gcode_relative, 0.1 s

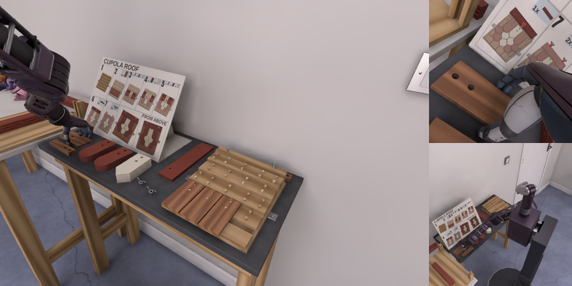R 494 124 12, 2 9 -100, 98 -18 0, 61, tips 12 2 105, 20 76 105, 6 77 105, -9 34 55, -18 33 49. Base. Camera -57 -604 475, 82 29 -50, 36 -93 6

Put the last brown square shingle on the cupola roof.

G91 G1 X0.0 Y0.0 Z0.0 A0.0 B0.0 C0.0 S61.3
